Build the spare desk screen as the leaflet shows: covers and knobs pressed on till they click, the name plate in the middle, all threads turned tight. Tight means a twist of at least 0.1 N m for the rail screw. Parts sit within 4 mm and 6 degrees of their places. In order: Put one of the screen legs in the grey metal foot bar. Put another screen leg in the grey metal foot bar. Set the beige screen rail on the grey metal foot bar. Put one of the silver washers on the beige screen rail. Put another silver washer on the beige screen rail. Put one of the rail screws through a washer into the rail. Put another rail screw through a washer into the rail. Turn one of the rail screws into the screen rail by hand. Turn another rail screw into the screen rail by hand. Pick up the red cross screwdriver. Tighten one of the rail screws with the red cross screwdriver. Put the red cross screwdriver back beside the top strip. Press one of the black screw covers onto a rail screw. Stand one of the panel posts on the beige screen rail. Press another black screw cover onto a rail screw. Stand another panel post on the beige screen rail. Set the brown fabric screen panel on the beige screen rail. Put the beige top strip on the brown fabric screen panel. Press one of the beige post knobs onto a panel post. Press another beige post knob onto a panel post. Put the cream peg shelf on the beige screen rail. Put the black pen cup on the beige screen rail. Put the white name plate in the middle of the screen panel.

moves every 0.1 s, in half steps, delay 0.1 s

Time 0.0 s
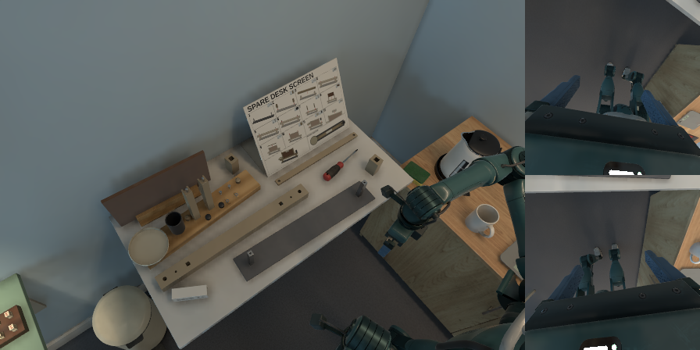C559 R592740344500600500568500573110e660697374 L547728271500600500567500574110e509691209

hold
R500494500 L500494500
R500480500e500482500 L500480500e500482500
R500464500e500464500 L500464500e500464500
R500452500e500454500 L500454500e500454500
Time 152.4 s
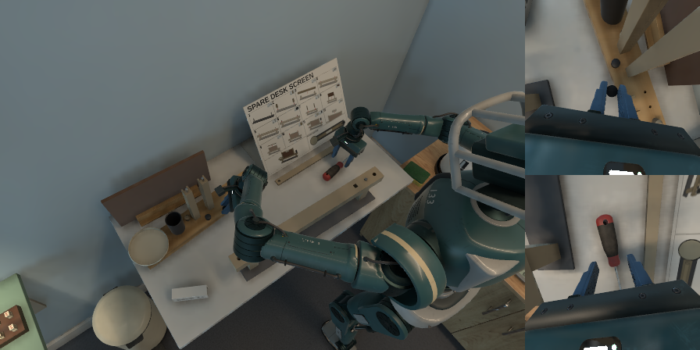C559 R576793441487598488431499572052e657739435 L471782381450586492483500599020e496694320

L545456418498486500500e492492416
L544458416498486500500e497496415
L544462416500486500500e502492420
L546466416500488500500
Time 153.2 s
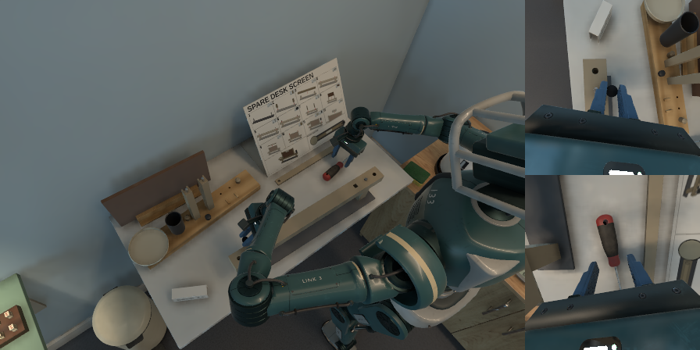C559 R576793441487598488431499572052e657739435 L489766348452586483466500594020e497693288

L507496485
L503500497
hold
hold
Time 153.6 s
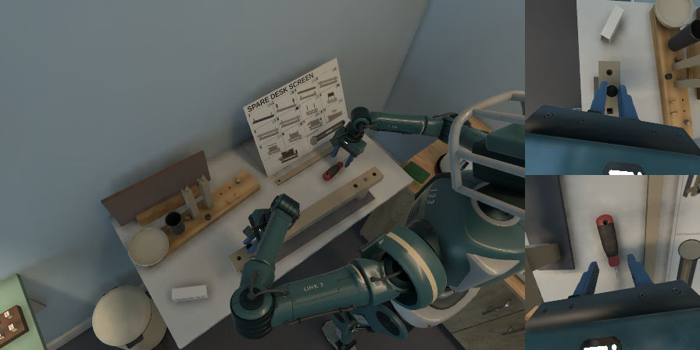C559 R576793441487598488431499572052e657739435 L491765345453586481464500593020e497693287

L500512500
L500522500
L500526500
L500526500
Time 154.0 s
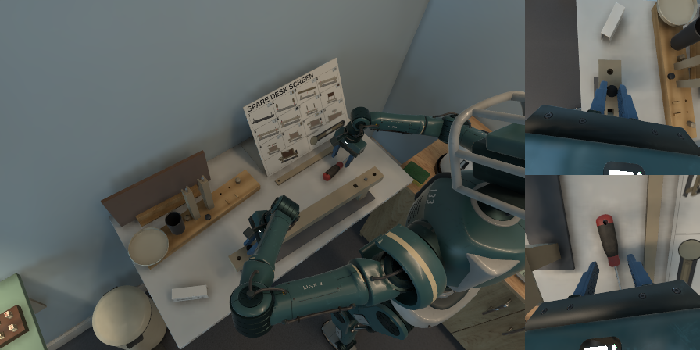C559 R576793441487598488431499572052e657739435 L491769345453586481464501593020e497694288

L500518500
L500512500
L500510500500500498500
L500510500
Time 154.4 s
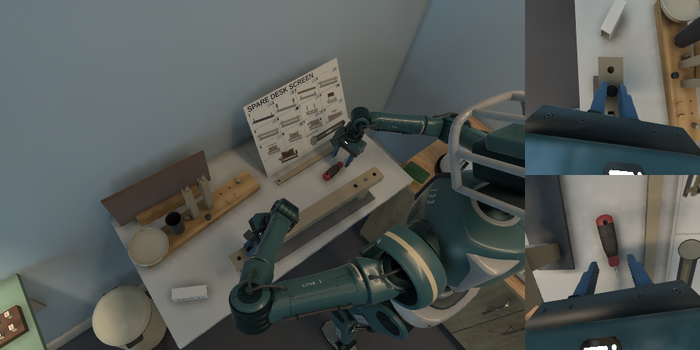C559 R576793441487598488431499572052e657739435 L491773345453586481464501593020e497695289

L500510500
L500510500e498508498
L500512500e498510498
L500514500
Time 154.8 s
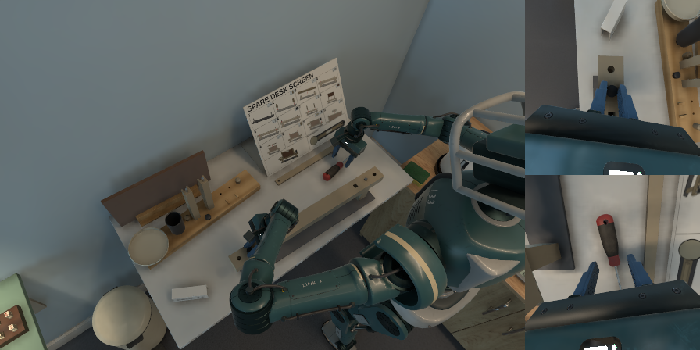C559 R576794441487598488431499572052e657739435 L491773345453586481464501593020e497696289

L500514500
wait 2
L500512500
L500508500
L500506500
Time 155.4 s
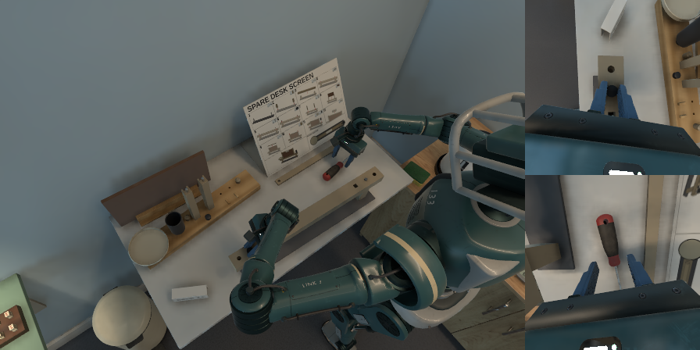C559 R576793441487598488431499572052e657739436 L491773345453586481464501593020e497696289

L500502500500500498512
hold
hold
hold
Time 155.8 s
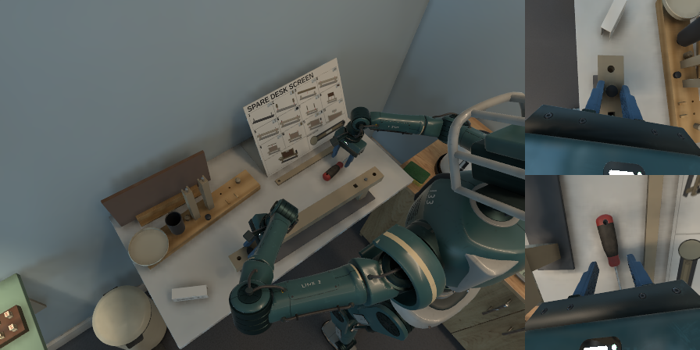C559 R576793441487598488431500572052e657739436 L491774345453586481464501593032e497696289

L502498500
L506488501
L510474509
L503456523502498500500
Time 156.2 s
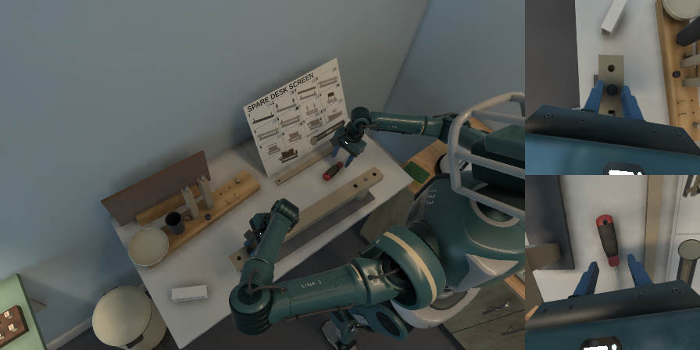C559 R576793441487598488431499572052e657739436 L492771345454587481464501593032e497695289

L486440542502494498513
L467438556500490498500
L452442565500488498500
R500500500 L445442570500488498500
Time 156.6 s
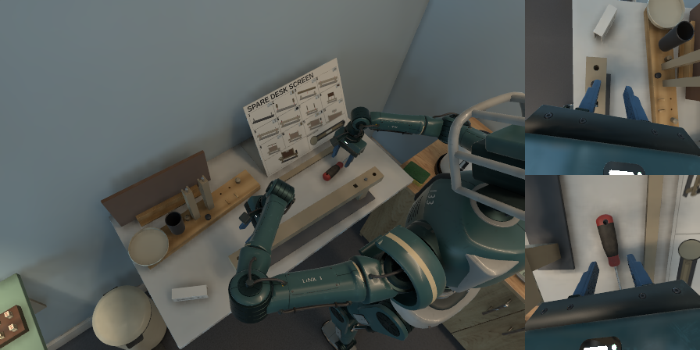C559 R576793441487598488431499572052e657739436 L486758357456587479458500591045e495691297

L443444569501488496500
L443448571502488498500
L442452575502488498500e503474570
L440460577502488498500
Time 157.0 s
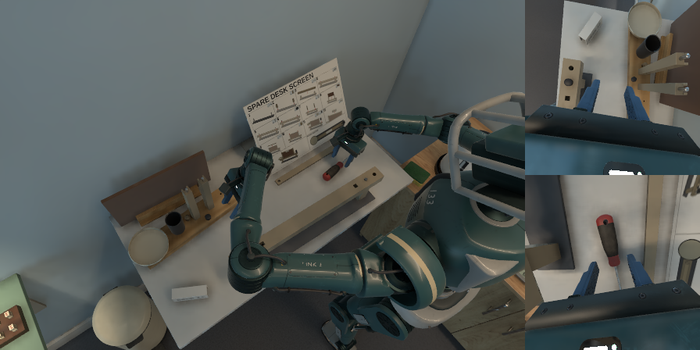C559 R576793441487598488431499572052e658739436 L473747372460589476449501586045e495686311

L437470578502486498500
L437486580502486498500
L437500580502488498500
L449528564502488498500
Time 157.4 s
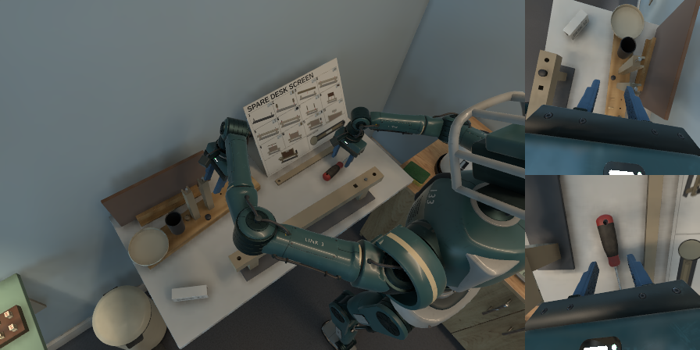C559 R576793441487598488431499572052e657739435 L460743389465590473441501581045e499686332

L463552547502488498500
L480556524502492500500
L492544508502496500500
L498524500
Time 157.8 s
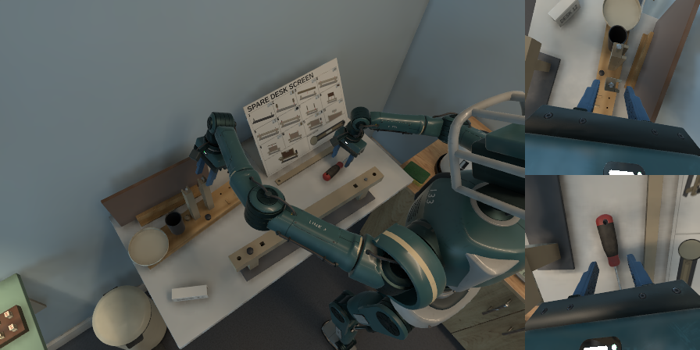C559 R576793441487598488431499572052e657739435 L455753396468590472435501576045e503692343

hold
L498502498500500502500
hold
hold
